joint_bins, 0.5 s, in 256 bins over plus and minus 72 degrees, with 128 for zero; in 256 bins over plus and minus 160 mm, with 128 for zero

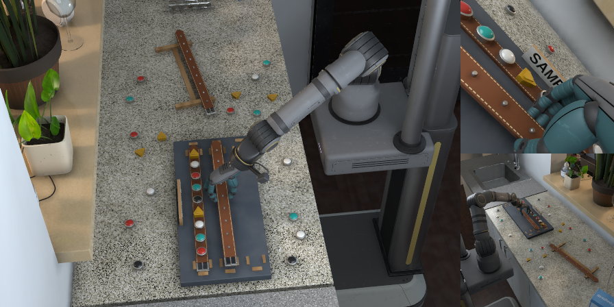R joints -84 40 -52 96 9 28 41, 469 319 42, 0 1 -100, 100 1 0, 25, tips 13 20 104, 18 58 106, 3 58 105. Torso joints 578. Base. Camera 526 1553 1481, -5 -69 -72, -100 9 -3

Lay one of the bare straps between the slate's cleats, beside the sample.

128 130 128 128 128 129 130 33 128 128 128 128 128 128 128 128 128 128 128 128 128
